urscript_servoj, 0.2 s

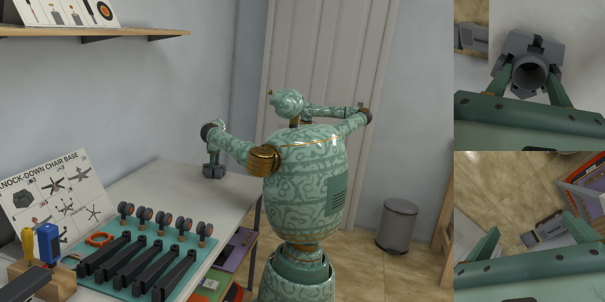R joints 61 113 -36 133 142 -105 61, 327 -429 161, 0 -1 -100, 0 100 -1, 110. L joints 114 0 -108 59 134 -95 109, 605 -10 64, 0 1 -100, -39 92 1, 60. Torso joints 188. Base. Camera -707 1353 791, 63 -70 -32, -73 -68 7
servoj([1.0579, 1.9739, -0.6367, 2.3267, 2.4711, -1.8288, 1.0562]) # right
rq_move(0) # right
servoj([1.9815, -0.0084, -1.8773, 1.0373, 2.3448, -1.6644, 1.9035]) # left
rq_move(117) # left
set_torso([0.188])
set_base([0.000, 0.000, 0.0000])

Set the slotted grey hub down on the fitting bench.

servoj([1.0603, 1.9764, -0.6383, 2.3283, 2.4716, -1.8275, 1.0548]) # right
servoj([2.0030, -0.0005, -1.8716, 1.0512, 2.3641, -1.6820, 1.9193]) # left
rq_move(140) # left
set_base([0.000, 0.000, -0.0001])
